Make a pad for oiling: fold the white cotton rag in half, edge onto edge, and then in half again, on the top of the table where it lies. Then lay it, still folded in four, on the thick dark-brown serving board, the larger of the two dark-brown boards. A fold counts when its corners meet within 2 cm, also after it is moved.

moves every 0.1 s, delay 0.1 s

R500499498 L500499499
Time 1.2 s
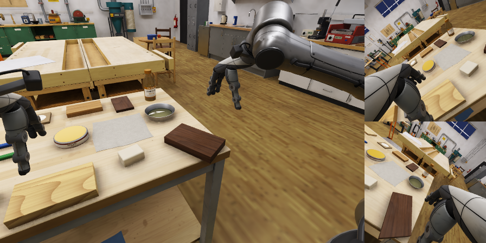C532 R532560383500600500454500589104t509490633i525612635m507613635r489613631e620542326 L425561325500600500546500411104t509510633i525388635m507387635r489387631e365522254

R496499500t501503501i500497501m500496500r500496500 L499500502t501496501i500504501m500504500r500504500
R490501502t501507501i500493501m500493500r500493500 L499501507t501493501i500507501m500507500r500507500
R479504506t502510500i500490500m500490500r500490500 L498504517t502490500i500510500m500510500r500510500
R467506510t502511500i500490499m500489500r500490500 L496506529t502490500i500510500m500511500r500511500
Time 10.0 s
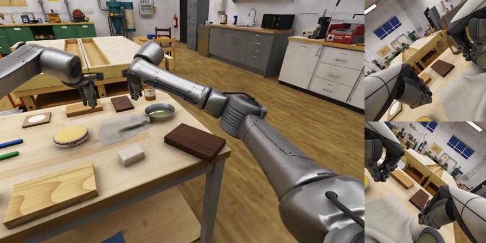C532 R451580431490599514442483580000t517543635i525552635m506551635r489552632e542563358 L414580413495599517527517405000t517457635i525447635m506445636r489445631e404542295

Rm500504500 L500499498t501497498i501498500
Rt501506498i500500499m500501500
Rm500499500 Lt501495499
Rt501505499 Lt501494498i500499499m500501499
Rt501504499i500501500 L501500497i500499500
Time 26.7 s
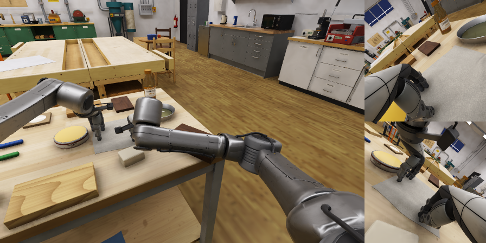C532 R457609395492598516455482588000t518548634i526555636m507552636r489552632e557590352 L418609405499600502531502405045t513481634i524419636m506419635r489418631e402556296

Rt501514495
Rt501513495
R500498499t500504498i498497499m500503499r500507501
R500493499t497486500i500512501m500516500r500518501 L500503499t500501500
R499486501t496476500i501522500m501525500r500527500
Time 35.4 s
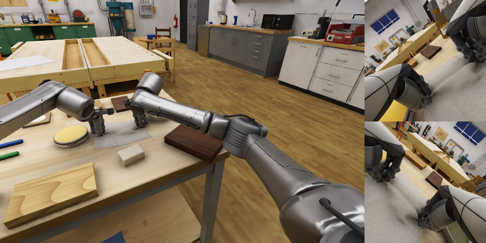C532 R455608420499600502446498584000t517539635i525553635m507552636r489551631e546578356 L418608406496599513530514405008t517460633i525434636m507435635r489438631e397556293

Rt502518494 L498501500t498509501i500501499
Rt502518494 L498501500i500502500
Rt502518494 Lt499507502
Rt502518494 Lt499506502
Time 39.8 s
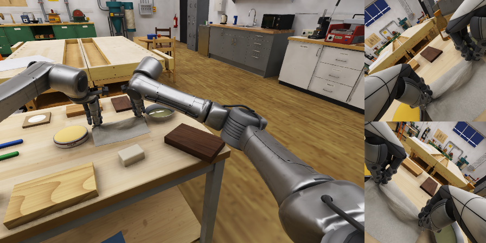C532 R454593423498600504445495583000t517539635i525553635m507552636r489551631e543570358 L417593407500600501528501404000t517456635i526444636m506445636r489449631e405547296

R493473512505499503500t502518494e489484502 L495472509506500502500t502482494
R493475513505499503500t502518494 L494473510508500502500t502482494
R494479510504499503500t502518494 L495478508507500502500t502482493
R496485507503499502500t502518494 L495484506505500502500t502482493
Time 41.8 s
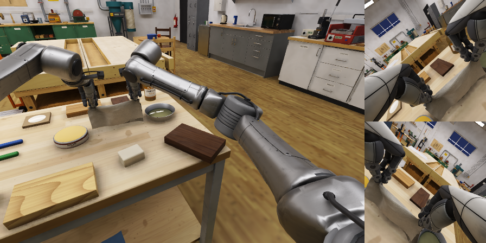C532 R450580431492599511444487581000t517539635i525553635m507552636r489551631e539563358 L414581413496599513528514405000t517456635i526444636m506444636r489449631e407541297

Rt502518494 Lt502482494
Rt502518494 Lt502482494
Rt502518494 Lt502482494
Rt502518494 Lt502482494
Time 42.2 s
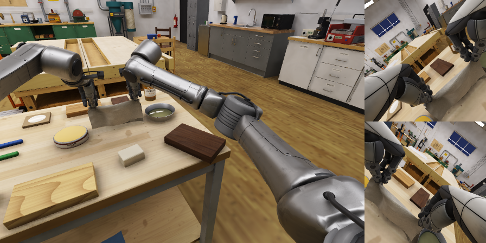C532 R450580431492599511444487581000t517539635i525553635m507552636r489551631e539563358 L414581413496599513528514405000t517456635i526444636m506444636r489449631e407541297

Rt502518494 Lt502482494
Rt502518494 Lt502482493
Rt502518494 Lt502482493i496512495m500507497
R501501496501500501500t502518494 L501501495t502482493
R503504492t502518494 L503504491501500500500t502482494
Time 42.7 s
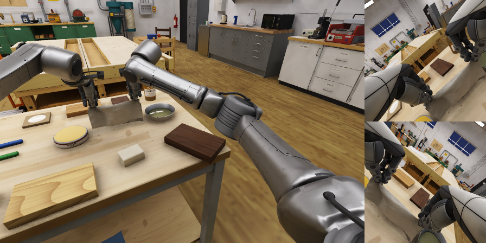C532 R450580430492599511444486581000t517539635i525553635m507552636r489551631e540564358 L414581413496599513528514405000t517456635i526444636m506444636r489449631e406542296

R506508485502500501500t502518494 L506508485503500500500t502482494
R510513478503500502500t502518494 L509512478504500501500t502482494
R512516475503500502500t502518494 L511516473503500501500t502482493e474511487
R512517474503500502500t502518494 L512517473503500501500t502482493
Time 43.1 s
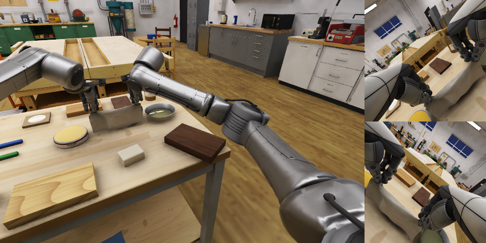C532 R454585424490598515444482581000t517539635i525553635m507552636r489551631e549572357 L418585407495598518528519406000t517456636i526444636m507444636r489449631e395544290

R511518475502499502500t502518494 L512517474503500500500t502482493
R511518476502499502500t502518494 L511517475503500500500t502481494
R511517477503500502500t502518494 L510518476503500501500t502481494
R510518478503500502500t502518494 L510518478503500501500t502481493
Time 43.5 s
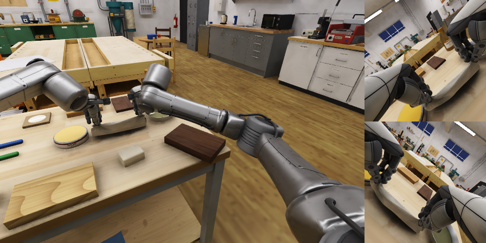C532 R458593414486597519444476580000t517539635i525553635m507552636r489551631e560581355 L422593396494597523528524407000t517456636i525444636m507445636r489449631e386547285

R509518479502500502500t502518494e517516493 L510518479503501501500t502481493
R509518479502500502500t502518494 L509519479503500501500t502481493
R509517481502500501500t502518494 L508517480502500501500t502481493
R508515483502500501500t502518494 L508514483502500501500t502481493
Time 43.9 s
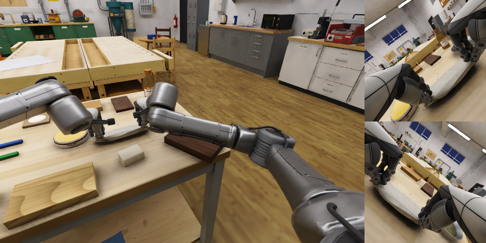C532 R462601405483596524446471579000t517539635i525553635m507552636r489551631e568588351 L427601388492596528527529408000t517456636i525444636m507445636r489449631e382550282

R506511486t502518494 L506511486t502481493
R504507489501500500500t502518494 L504507489t502481493
R502504493t502518494 L502503493t502481493
Rt502518494 Lt502481493
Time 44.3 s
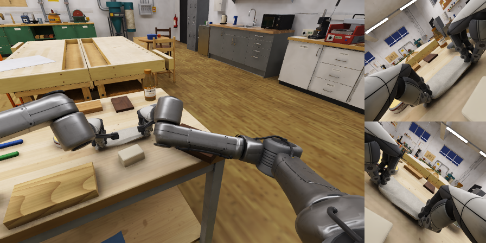C532 R465605401482595526446469578000t517539635i525553635m507552636r489551631e570592349 L429605383491595530527531409000t517456636i525444636m507445636r489449631e380551281

Rt502518494 Lt502481493
Rt502518494 L501499499t502481493
Rt502518494 Lt502481493
Rt502518494 Lt502481493
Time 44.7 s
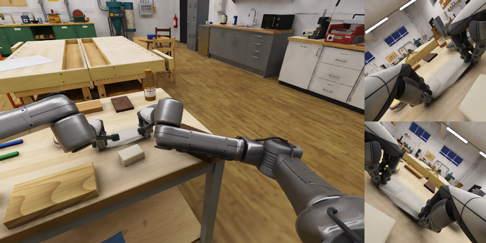C532 R465606400483595526446469578000t517539635i525553635m507552636r489551631e571592349 L429606383491595529527531409000t517456636i525444636m507445636r489449631e380552281

Rt502518494 Lt502481493
Rt502518494 L499499499t502481493
Rt502518494 L499499500t502481493
Rt502518494 Lt502481493
Rt502518494 Lt502481493
Rt502518494 Lt502481493
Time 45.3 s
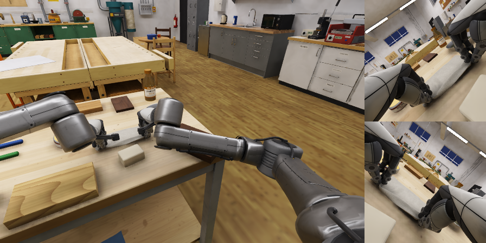C532 R465606400483595525446469578000t517539635i525553635m507552636r489551631e571592349 L429606383491595529527531409000t517456636i525444636m507445636r489449631e381552281

Rt502518494 Lt502482493
R501499498t501511496i499497499m499500498r500505500 L500499498t501489496i498506498m500501498r500495501
Rt500500498i500509500m499511499r500512501 Lt499503498i500494500m500492499r500488501
Rt499492499i500516501m499517500r500516501 L500499498t498512499i500487500m500486500r500483501
Rt498489500i500514499m500516500r500511500 Lt498515500i500483500m500486500r500489499
Ri500512500r500509499 Lt498512500i500489499r500491499
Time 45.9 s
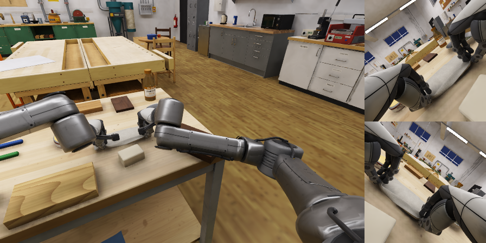C532 R465606400483595525446469578011t516537634i524563636m506565635r489564632e571592349 L429606383491595529527531409010t517462634i525436636m507435636r489435632e380552281

Ri500505500 Lt499505500i500496499
Rt500499500r500504500 Lt500501500r500496500
Li500501500
R500498498499500500500 L500498498
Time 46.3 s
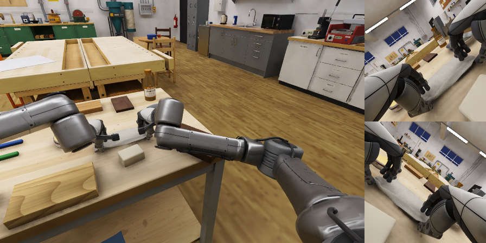C532 R465606400483595525446469578025t515530634i525571636m507571635r489571631e571592349 L429606383491595529527531409025t515470634i525429635m507429636r489429631e380552281

R500498497498500499500 L501498497499500499500
R500498497498500498500 L501498497497500499500
R500497497497500498500 L501498497496500499500
R501497498496500497500 L501497498495500498500
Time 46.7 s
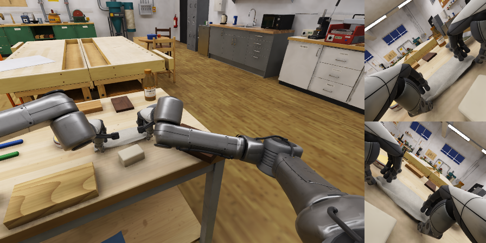C532 R465606399485596522445473579025t515530634i525571636m507571635r489571631e570591350 L429606382492596526527527408024t515470634i525430635m507429636r489429631e381551281

R500497499496500497500 L500497498495500498500
R500498499496500497500 L500498499496500499500
R500498498497500498500 L499498499496500499500
R499497498498500498500 L499498499497500499500
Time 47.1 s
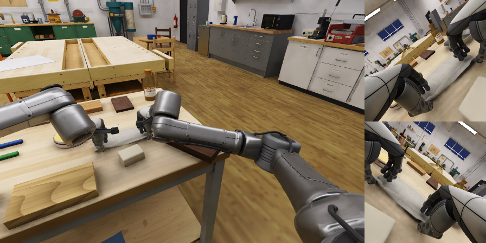C532 R466605399489598516444480581025t515530634i525571636m507571635r489571631e569588351 L430605382494598519527520406024t515470634i525430635m507429636r489429631e382550282

R499498499498500498500 L500499499498500499500
hold
hold
hold
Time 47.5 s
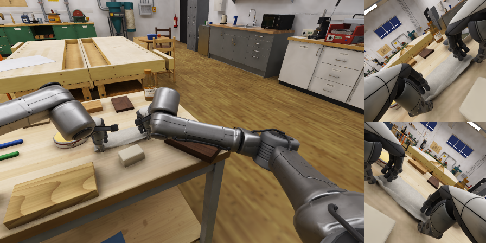C532 R465605399490598514444483581025t515530634i525571636m507571635r489571631e568587352 L430605382495598517528518406024t515470634i525430635m507429636r489429631e382550282

R500498499498500499500t500499500i500501499m500502500r500502500 L499499498497500499500t500501500i500498500m500499500r500499500
R500498499495500497500t499495500i500505500m500505500r500505500 L499499498494500498500t499505500i500495500m500495500r500495500
R500499499492500495500t499492500i500508500m500508500r500508500 L499499499491500498500t499508500i500492500m500492500r500492500
R501501499491500493500t499492500i500508500m500508500r500508500 L500500499489500497500t499508500i500492500m500492500r500492500
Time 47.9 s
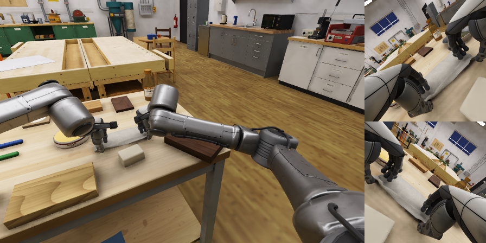C532 R466605399493599509444488582030t515528634i525574635m507574635r489574631e567586353 L430605381497599511528511405030t515472634i525426635m507426636r489426631e383549283

R500502499492500494500 L501501499491500497500
R500503499494500496500 L500503499494500498500
R500502499497500497500 L500503499496500499500r500499500
R500503499498500498500 L500503499497500499500
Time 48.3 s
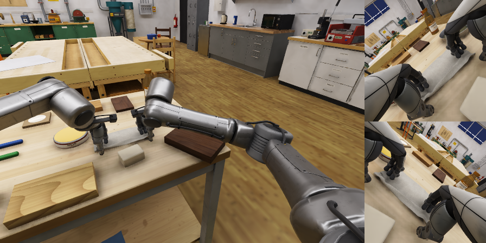C532 R466607398501600498443502582043t514521634i525580635m507581635r489581631e562582354 L430607381500600498528498404043t514479634i525420635m507419636r489419631e386550285

R500503499498500499500 L499503499498500499500
R499502499498500499500 L499503499498500499500
hold
R500500499
